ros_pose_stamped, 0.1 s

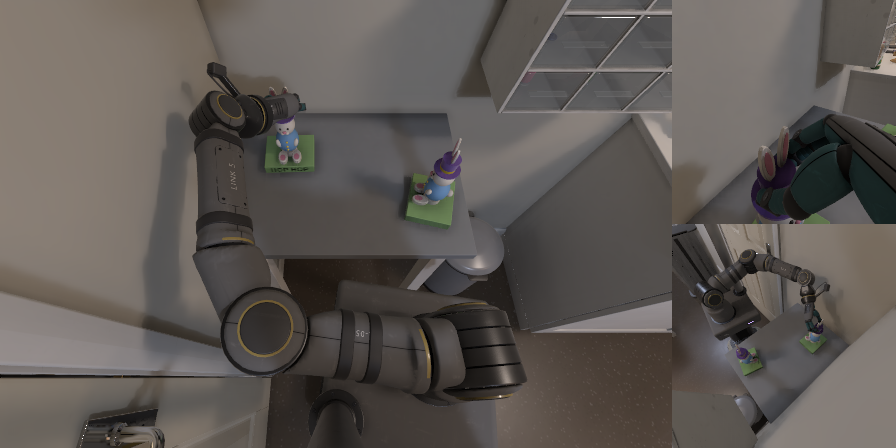R 484 358 165, 65 30 -70, 40 -92 -2, 26, tips 13 18 104, 18 56 105, 3 57 105. Base. Camera 1 170 634, 44 7 -90, 15 -99 0
pose: {position: {x: 0.4841, y: 0.3579, z: 0.1647}, orientation: {x: -0.904, y: -0.184, z: -0.375, w: 0.090}}
gripper: {position: 0.0256}
thumb: {thumb_x: 0.0129, thumb_y: 0.0184, thumb_z: 0.1043}
index: {index_x: 0.0176, index_y: 0.0561, index_z: 0.1054}
middle: {middle_x: 0.0034, middle_y: 0.0571, middle_z: 0.1052}
base: {forward: 0.0000, left: 0.0000, turn_left: 0.000}

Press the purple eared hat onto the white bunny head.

pose: {position: {x: 0.4847, y: 0.3581, z: 0.1643}, orientation: {x: -0.904, y: -0.184, z: -0.375, w: 0.089}}
gripper: {position: 0.0111}
thumb: {thumb_x: 0.0145, thumb_y: 0.0398, thumb_z: 0.0975}
index: {index_x: 0.0170, index_y: 0.0424, index_z: 0.1013}
middle: {middle_x: 0.0037, middle_y: 0.0496, middle_z: 0.1029}
